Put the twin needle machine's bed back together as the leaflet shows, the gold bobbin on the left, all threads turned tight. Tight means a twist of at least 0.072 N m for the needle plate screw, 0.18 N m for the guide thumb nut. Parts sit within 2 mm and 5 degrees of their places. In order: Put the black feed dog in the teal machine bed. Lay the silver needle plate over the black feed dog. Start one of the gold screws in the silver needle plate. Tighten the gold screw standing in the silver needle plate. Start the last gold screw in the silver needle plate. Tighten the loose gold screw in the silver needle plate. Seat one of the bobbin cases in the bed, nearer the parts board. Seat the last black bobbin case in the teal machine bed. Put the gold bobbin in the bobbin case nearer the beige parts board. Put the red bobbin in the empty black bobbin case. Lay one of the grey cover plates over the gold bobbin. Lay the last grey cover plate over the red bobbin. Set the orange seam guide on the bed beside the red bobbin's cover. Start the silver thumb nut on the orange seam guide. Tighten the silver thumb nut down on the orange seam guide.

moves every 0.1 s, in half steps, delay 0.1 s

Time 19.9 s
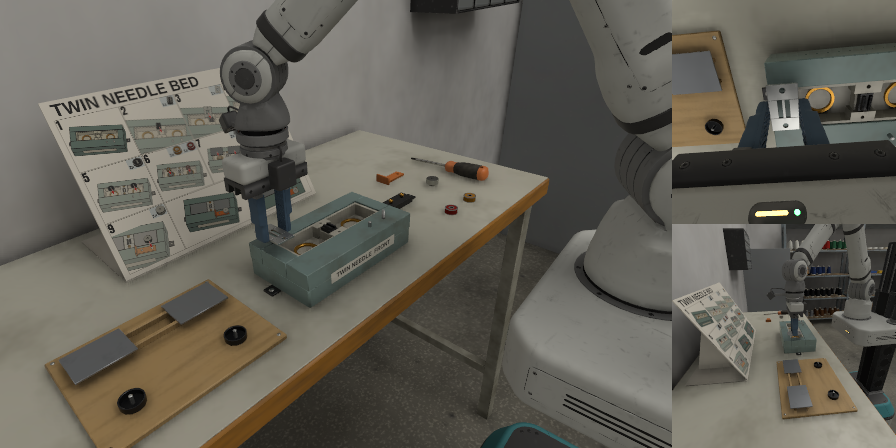C529 R480586402500600500569501573031e552469388

R576502558
R558512544
R539522529
R519524515
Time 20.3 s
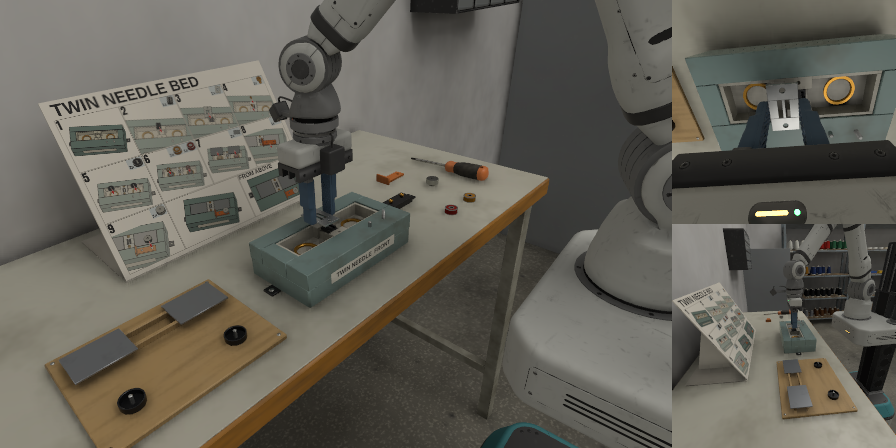C529 R494587413500600500569501573031e558466392

R507518505
hold
R500502500
hold
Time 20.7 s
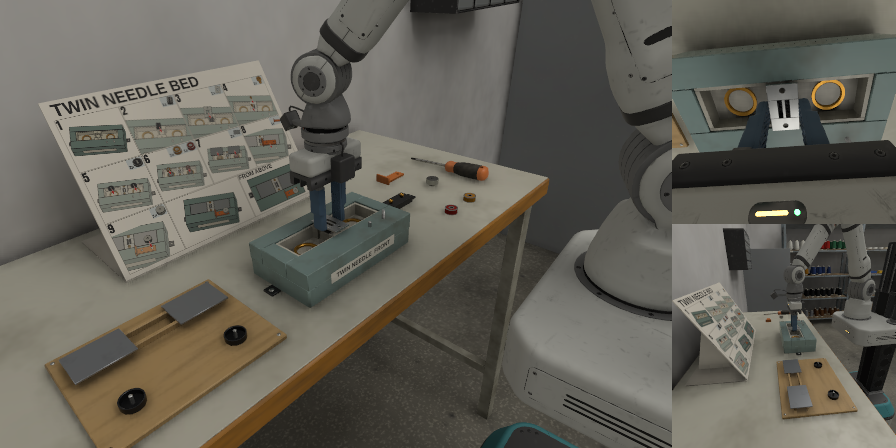C529 R496591414500600500569500573031e557467392

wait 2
R500500500
R500502500
R500504500
R500504500
R500506500
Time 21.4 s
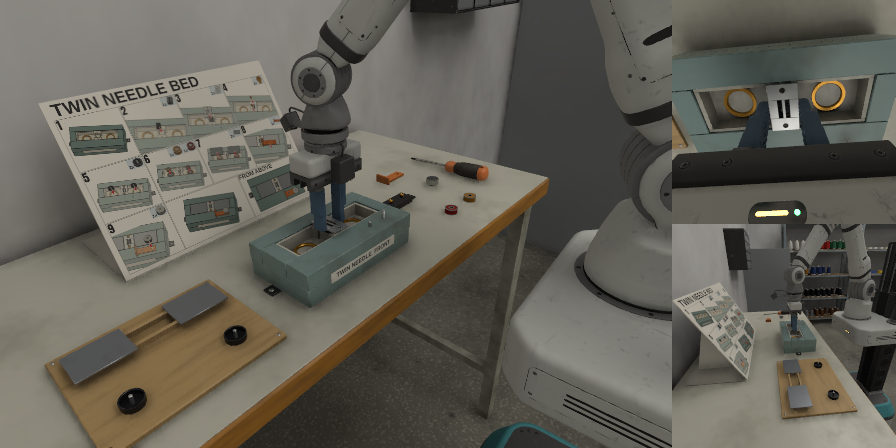C529 R495591414500600500569500573031e557467393

R500506500
R500504500
hold
hold
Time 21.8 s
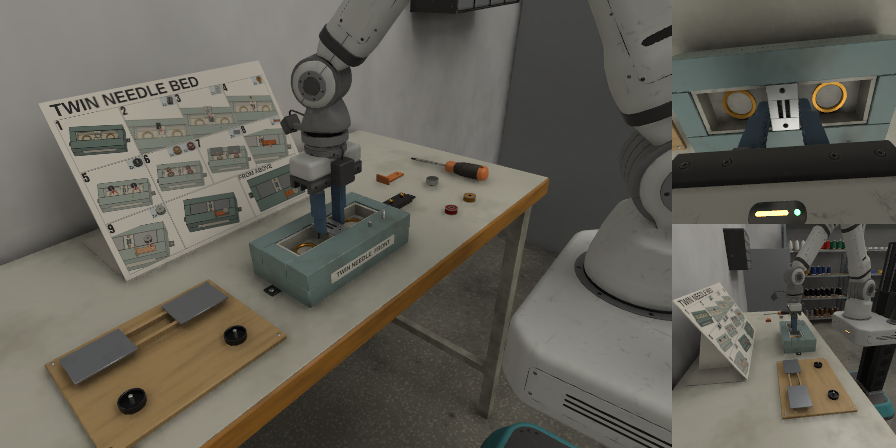C529 R495592414500600500569500573031e556467393

R500502500501500501510
R500502500501500501506
R500502500500500500500
hold
hold
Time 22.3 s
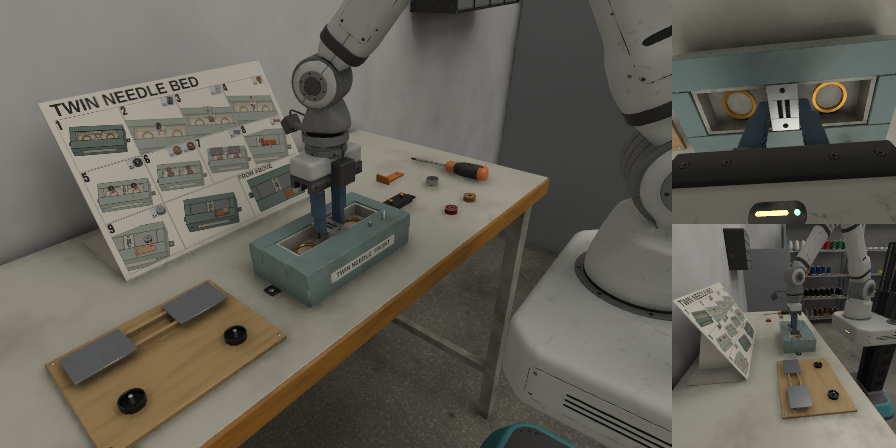C529 R495592414500600500569500573031e556467393

hold
hold
hold
R500490500
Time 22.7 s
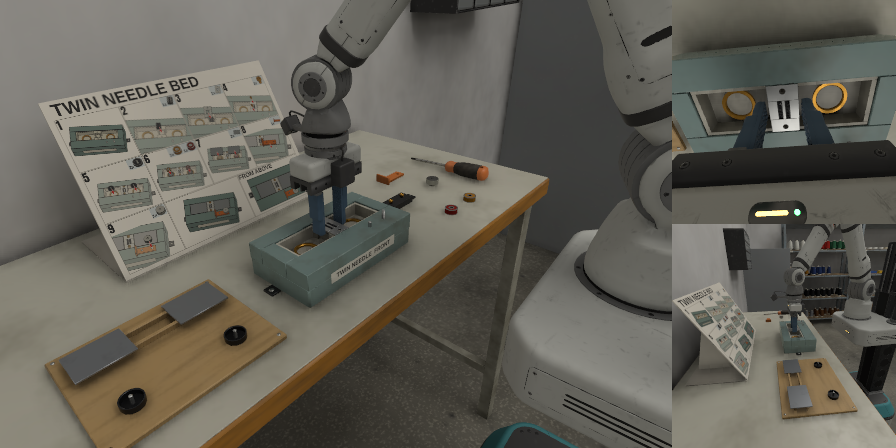C529 R495593414500600500569500573037e556467393

R500478500500498500500
R509470513500484500500
R526468536500462500500
R542476559500450500500
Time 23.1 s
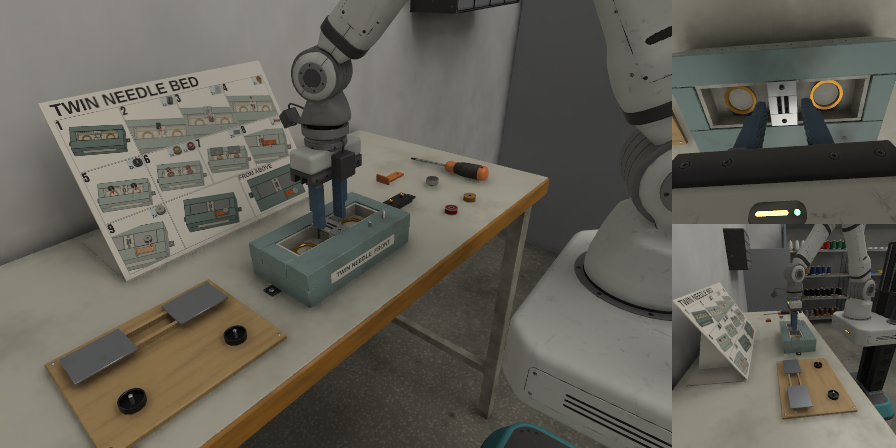C529 R497588416500600500562500578037e561465393

R554488575500446500500
R559498584500444500482
R560500586501444499500
R562500584501444499500
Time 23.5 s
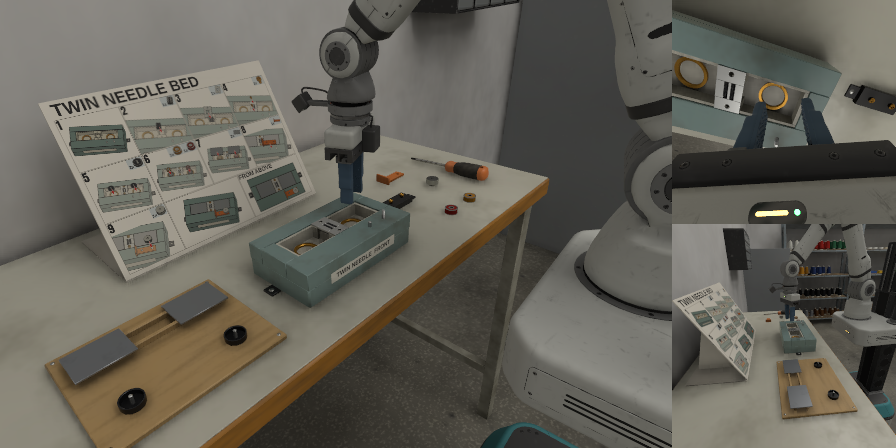C529 R508586432499600500526501597037e567464399

R562500584501444499500
R556512581500446500500
R551532572501446499500
R537548553501444499500
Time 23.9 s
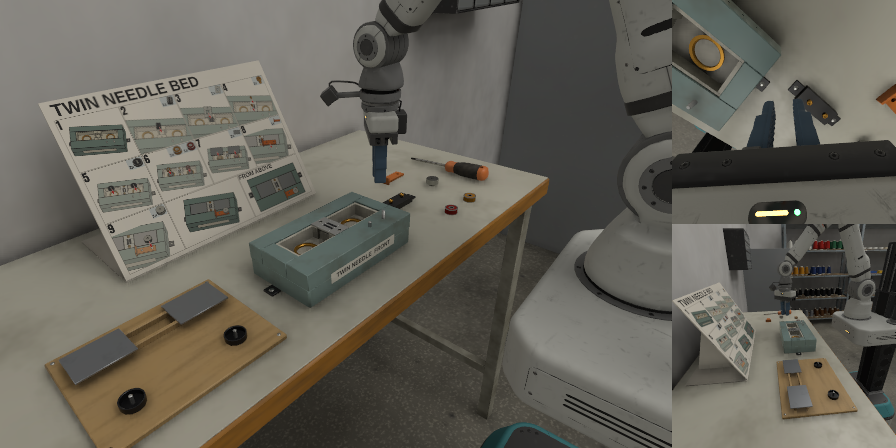C529 R521587450499600499486501599019e570465407

R521554530501444499500
R508546512503454500500
R503530503501470501500
R501514499500486500500
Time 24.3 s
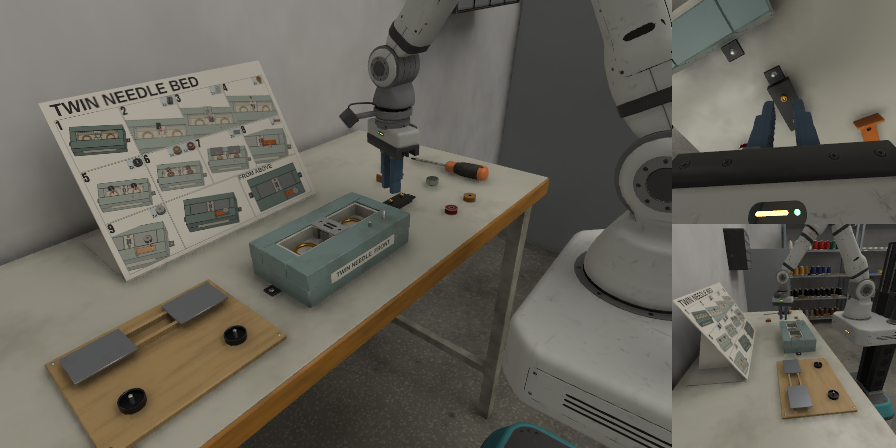C529 R525598456500600500451500587019e567468413

hold
hold
hold
hold
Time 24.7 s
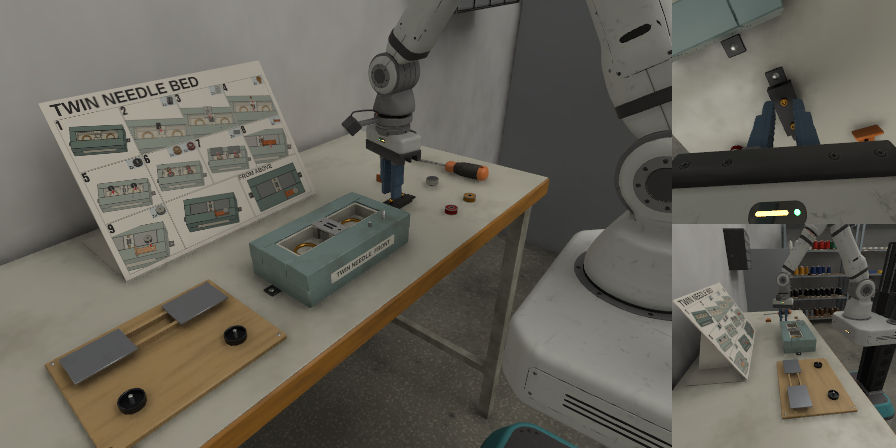C529 R525599456500600500448500586019e566469413

hold
R500502500500464500500
R500504500500428500500
R499504499500416500500
R499504499500418500500
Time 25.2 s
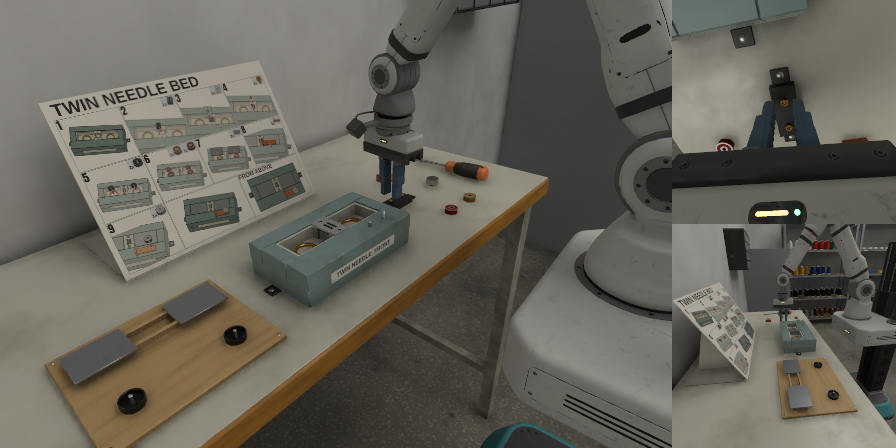C529 R525599456500600500423500564019e566469414

R500506500500432500500
R500508500500452500500
R500510500500476500500
R500512500500494500481
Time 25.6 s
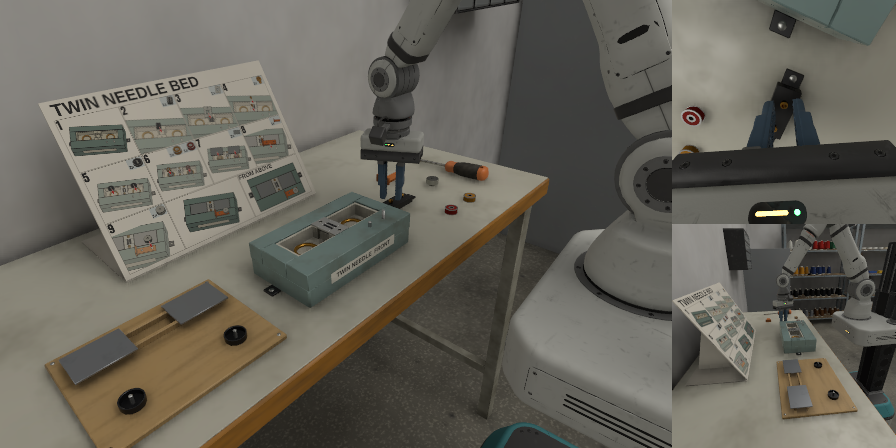C529 R525601456500600500403500524019e565470414

R500508500500500500500
hold
hold
hold
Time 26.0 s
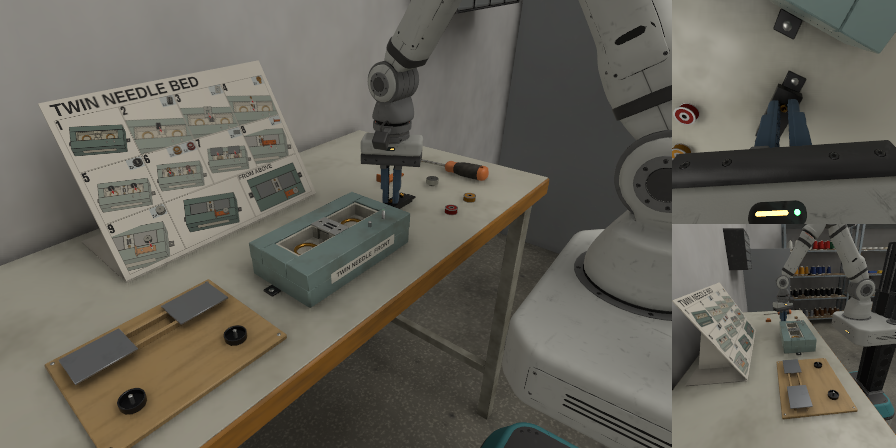C529 R525602456500600500403500523008e564470415

hold
R500484500500498500500
R500466500500492500500
R495444494500474500500
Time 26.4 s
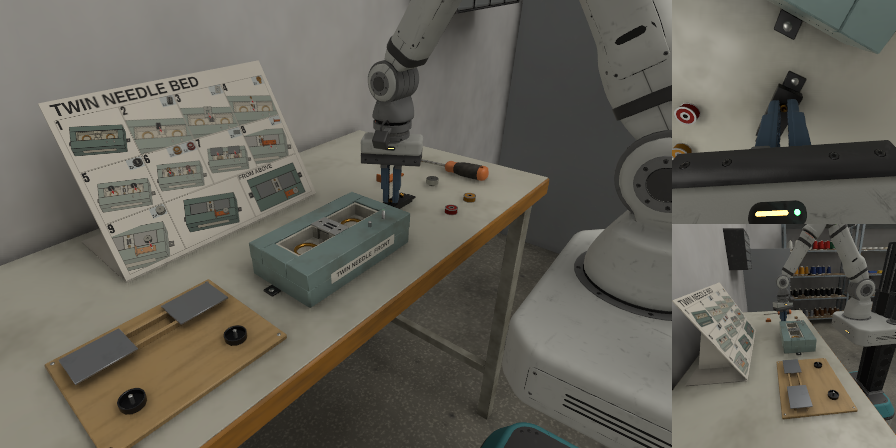C529 R525600456500600500402500522008e566469413

R487430485500458500500
R468432464500450500500
R451444442500448500500
R436466428500448500500
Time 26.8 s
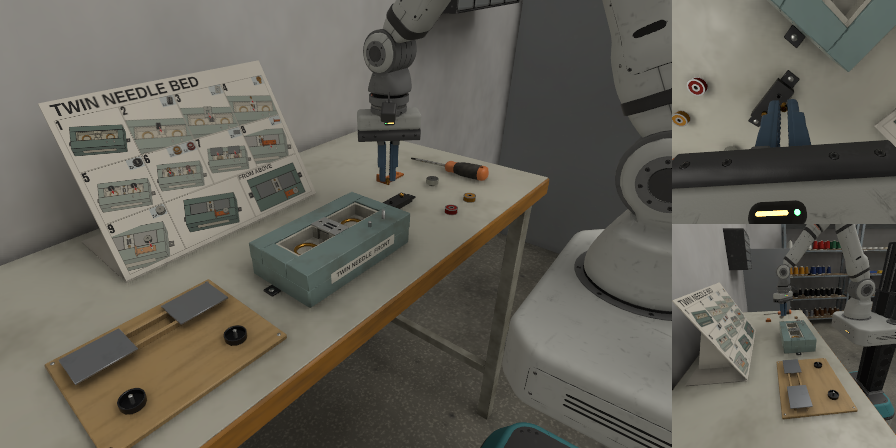C529 R520586450500600501400500491008e570464403

R432486424499450501500
R431498422499450501500
R431500419500450500500
R431502419500450500500
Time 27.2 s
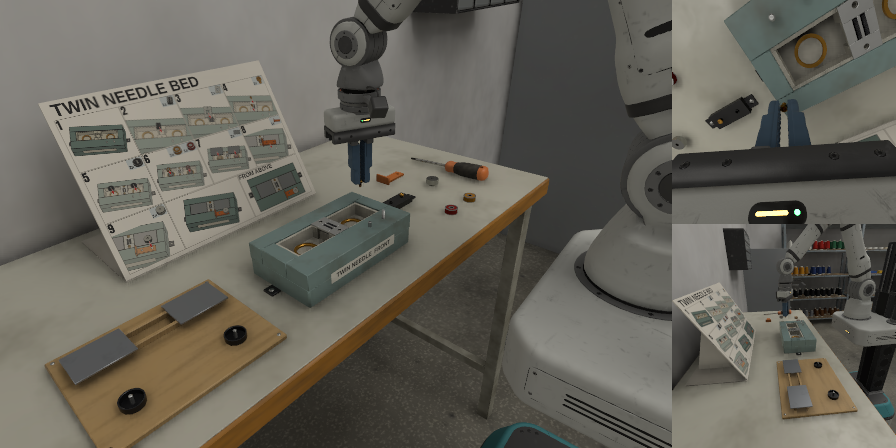C529 R505583434500600501411500455008e565464397

R436504425497450500500
R449514443497450500500
R464524460499452501500
R481524479499464501500
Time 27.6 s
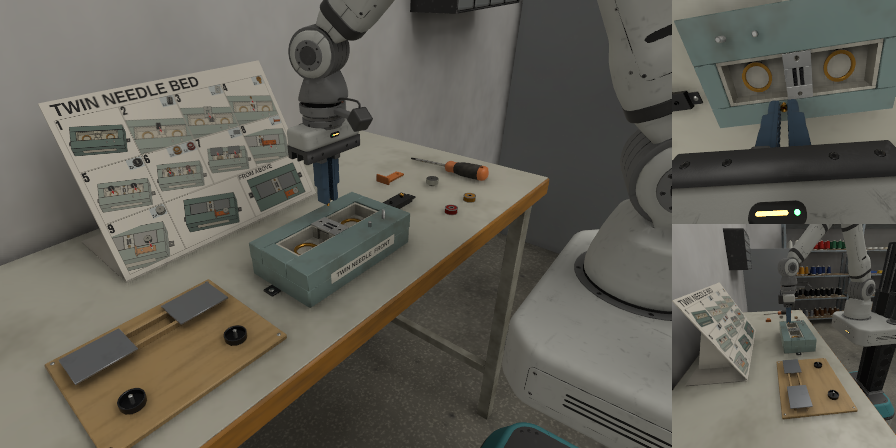C529 R493585419501600500434501425008e558467393

R495518494500480500500
R500510500
hold
hold
